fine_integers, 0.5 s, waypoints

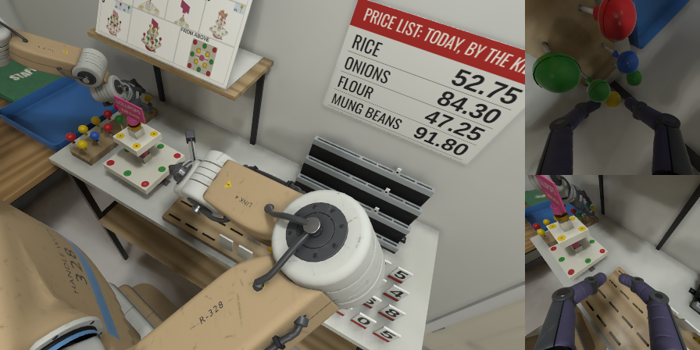R 412 4 1071, 45 62 -64, 81 -59 0, 17, tips 0 -17 146, 0 17 146. L 580 441 938, 66 36 -66, 19 77 61, 35, tips 0 26 146, 0 -25 147. Base. Camera 118 -364 1617, 55 32 -77, 62 -78 12
41203,401,107125,-22676,-11496,-10592,1702,0,-1700,14566,0,1662,14639,57968,44104,93834,5325,23419,7160,3460,0,2603,14589,0,-2517,14652,0,0,0

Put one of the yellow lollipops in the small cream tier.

41225,391,107113,-22678,-11490,-10587,1732,0,-1724,14526,0,1683,14648,58615,44609,93011,5234,23463,7186,2347,0,2002,14592,0,-2017,14652,-3,-4,-4
